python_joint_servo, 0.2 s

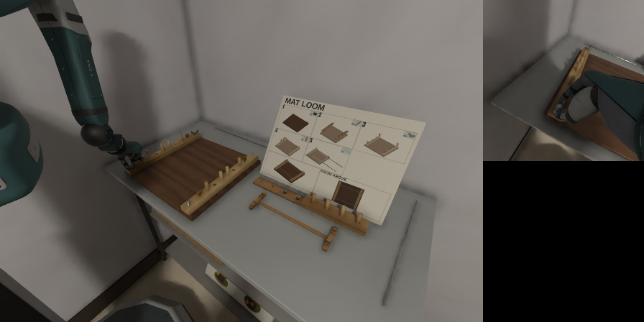R joints -44 65 126 -48 44, 340 320 61, -19 40 -90, 98 17 -13, 5, tips 10 32 124, 17 62 125, 7 44 69. Torso joints 797. Base. Camera 194 -486 526, 55 61 -57, 73 -69 -4
arm.servo_j([-0.770, 1.130, 2.203, -0.844, 0.775])
arm.gripper.move(0.005)
arm.move_thumb(0.010, 0.032, 0.124)
arm.move_index(0.017, 0.062, 0.125)
arm.move_middle(0.007, 0.044, 0.069)
torso.move(0.797)
base.move(0.000, 0.000, 0.000)

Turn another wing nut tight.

arm.servo_j([-0.770, 1.099, 2.189, -0.745, 0.636])
arm.gripper.move(0.004)
arm.move_thumb(0.015, 0.033, 0.124)
arm.move_index(0.016, 0.060, 0.125)
arm.move_middle(0.007, 0.044, 0.071)
